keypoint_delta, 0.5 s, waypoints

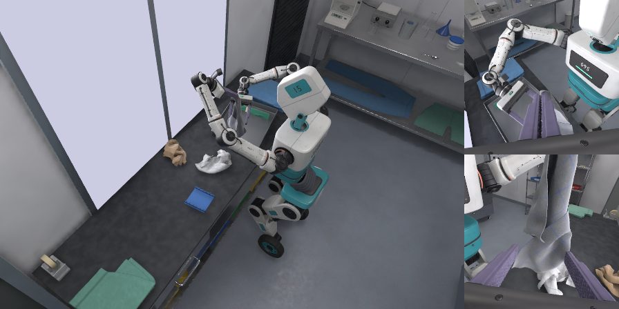R 110 1384 1366, -15 39 -91, -99 0 17, 92. L 73 1144 1320, 68 64 37, 48 -1 -88, 3. Base. Camera 1639, 4 78 62, 100 -6 0

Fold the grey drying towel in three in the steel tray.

R488476492513500511534500486 L500500500502500496498500504
